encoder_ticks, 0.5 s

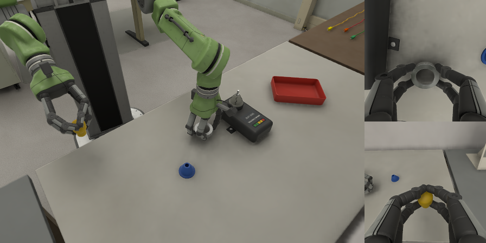R joints -6 -39 56 94 23 -67 103, 556 -129 942, 79 15 -59, 19 -98 0, 0, tips 20 -2 144, 18 7 146, -18 14 146, -18 -15 146. L joints 0 19 48 19 33 -104 145, 609 200 800, 0 0 -100, 38 -93 0, 36, tips 20 25 145, 18 -26 145, -18 -29 145, -18 28 145. Torso joints 711. Base. Camera 1012 -98 1354, -61 33 -72, 49 87 -1
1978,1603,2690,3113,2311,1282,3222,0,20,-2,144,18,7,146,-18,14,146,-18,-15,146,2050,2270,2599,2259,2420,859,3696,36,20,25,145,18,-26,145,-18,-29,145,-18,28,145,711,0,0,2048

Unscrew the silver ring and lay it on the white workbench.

1978,1604,2690,3111,2311,1282,3222,0,19,16,133,18,-27,124,-18,-19,127,-18,21,126,2052,2275,2578,2260,2411,881,3680,22,19,18,143,19,-13,142,-17,-15,142,-17,14,142,711,0,0,2048
